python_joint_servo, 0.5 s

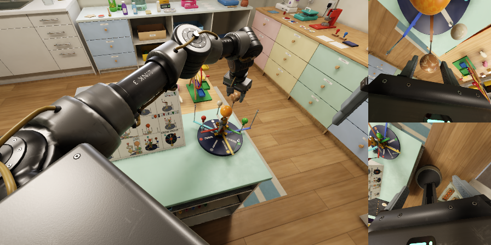R joints 156 10 -133 109 -41 52 -173, 441 -120 471, 0 0 -100, 0 -100 0, 110. L joints 95 7 -117 38 -63 16 120, 751 210 187, 26 -3 -97, 12 99 0, 57. Torso joints 748. Base. Head 36 48. Camera 114 46 682, 54 39 -74, 59 -81 0
right.servo_j([2.719, 0.166, -2.327, 1.905, -0.721, 0.915, -3.011])
right.gripper.move(0.110)
left.servo_j([1.657, 0.127, -2.036, 0.665, -1.106, 0.284, 2.100])
left.gripper.move(0.057)
torso.move(0.748)
base.move(0.000, 0.000, 0.000)
head.move(0.629, 0.839)

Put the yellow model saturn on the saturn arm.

right.servo_j([2.720, 0.166, -2.326, 1.907, -0.721, 0.915, -3.009])
left.servo_j([1.710, 0.184, -1.986, 0.783, -1.153, 0.240, 2.125])
